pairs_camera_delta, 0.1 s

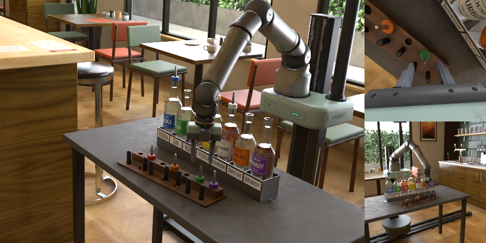R 65 123 1617, -6 95 32, 100 6 3, 47. Base. Camera 749, 6 -94 -32

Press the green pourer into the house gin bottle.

position x=+0 y=+0 z=+0 | base forward=+0 left=+0 turn_left=+0.0
